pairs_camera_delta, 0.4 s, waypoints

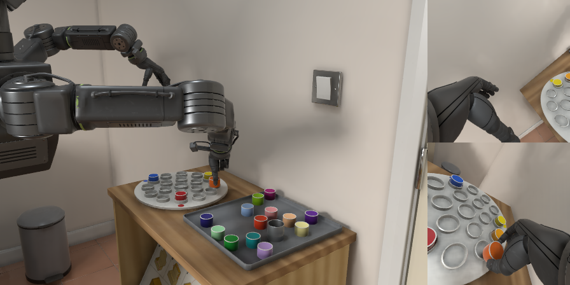R 3 112 1161, 1 96 27, -7 -27 96, 18, tips 12 18 104, 12 59 105, 5 38 53, -9 36 47, -18 35 43. L -199 -177 1300, 1 96 27, -82 16 -56, 81, tips 13 10 103, 18 -89 104, 3 -90 105, -11 -90 102, -24 -88 86. Base. Camera 481, -1 -96 -27

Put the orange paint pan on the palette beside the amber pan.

R: position x=-11 y=+8 z=+12 rotation rx=+0.4 ry=-1.1 rz=-0.2 grip=-15 thumb thumb_x=+0 thumb_y=+12 thumb_z=-3 index index_x=+2 index_y=-12 index_z=-3 middle middle_x=+0 middle_y=+0 middle_z=+0 ring ring_x=+0 ring_y=+0 ring_z=+0 little little_x=+0 little_y=+0 little_z=+0 | L: position x=+0 y=+0 z=+0 rotation rx=+0.1 ry=+0.0 rz=+0.0 | base forward=+0 left=+0 turn_left=+0.0
